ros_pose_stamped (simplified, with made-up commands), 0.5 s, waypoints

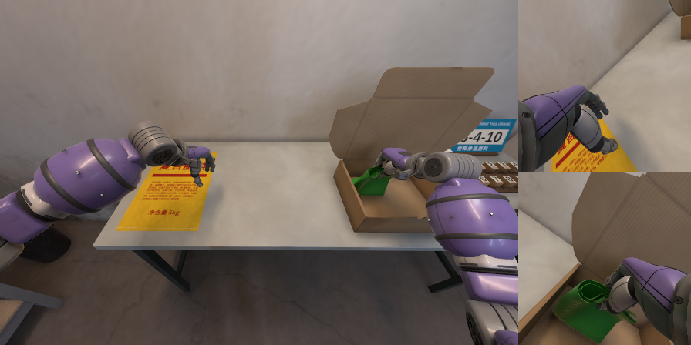R 565 -396 941, 24 0 -97, 97 -1 24, 0, tips 14 36 125, 25 50 126, 5 52 126, -10 43 55. L 529 170 963, 0 0 -100, -97 26 0, 49, tips 15 -15 125, 24 -79 125, 6 -79 126, -10 -40 66. Base. Head 0 46. Camera 133 0 1385, 70 0 -72, 0 -100 0
right_pose: {position: {x: 0.5646, y: -0.3957, z: 0.9414}, orientation: {x: 0.704, y: 0.700, z: 0.087, w: 0.086}}
right_gripper: {position: 0.0002}
right_thumb: {thumb_x: 0.0142, thumb_y: 0.0360, thumb_z: 0.1254}
right_index: {index_x: 0.0248, index_y: 0.0502, index_z: 0.1257}
right_middle: {middle_x: 0.0055, middle_y: 0.0523, middle_z: 0.1264}
right_ring: {ring_x: -0.0102, ring_y: 0.0429, ring_z: 0.0554}
left_pose: {position: {x: 0.5294, y: 0.1699, z: 0.9628}, orientation: {x: 0.607, y: -0.794, z: 0.000, w: 0.001}}
left_gripper: {position: 0.0493}
left_thumb: {thumb_x: 0.0150, thumb_y: -0.0146, thumb_z: 0.1249}
left_index: {index_x: 0.0239, index_y: -0.0793, index_z: 0.1254}
left_middle: {middle_x: 0.0063, middle_y: -0.0787, middle_z: 0.1256}
left_ring: {ring_x: -0.0100, ring_y: -0.0404, ring_z: 0.0662}
base: {forward: 0.0000, left: 0.0000, turn_left: 0.000}
head: {pan: -0.001, tilt: 0.802}

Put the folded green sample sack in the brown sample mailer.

right_pose: {position: {x: 0.5091, y: -0.3956, z: 0.8791}, orientation: {x: 0.709, y: 0.704, z: 0.018, w: 0.017}}
right_gripper: {position: 0.0000}
right_thumb: {thumb_x: 0.0172, thumb_y: 0.0586, thumb_z: 0.1169}
right_index: {index_x: 0.0213, index_y: 0.0389, index_z: 0.1210}
right_middle: {middle_x: 0.0058, middle_y: 0.0415, middle_z: 0.1201}
right_ring: {ring_x: -0.0102, ring_y: 0.0430, ring_z: 0.0553}
left_pose: {position: {x: 0.5294, y: 0.1697, z: 0.9628}, orientation: {x: 0.607, y: -0.794, z: 0.000, w: 0.001}}
left_gripper: {position: 0.0499}
left_thumb: {thumb_x: 0.0151, thumb_y: -0.0147, thumb_z: 0.1250}
left_index: {index_x: 0.0242, index_y: -0.0786, index_z: 0.1255}
left_middle: {middle_x: 0.0063, middle_y: -0.0786, middle_z: 0.1256}
left_ring: {ring_x: -0.0099, ring_y: -0.0405, ring_z: 0.0662}
